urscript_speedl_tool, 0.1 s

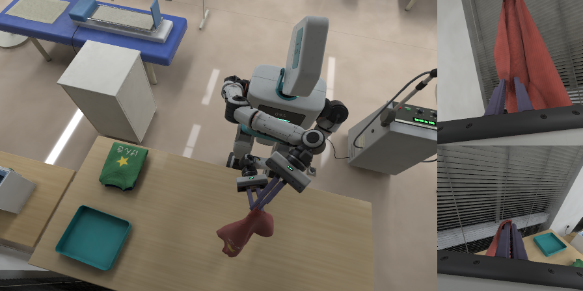R 124 726 167, -66 34 -67, -71 0 70, 3. L 180 983 207, 10 -26 -96, -99 7 -12, 21. Base. Camera 2100, 2 89 46, 100 -2 0

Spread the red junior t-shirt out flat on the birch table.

speedl(in_tool([0.000, 0.000, 0.000, 0.00, 0.00, 0.00]), a=5) # right
rq_move(245) # right
speedl(in_tool([0.000, 0.000, 0.000, 0.00, 0.00, 0.00]), a=5) # left
rq_move(235) # left
set_base([0.000, 0.000, 0.00])
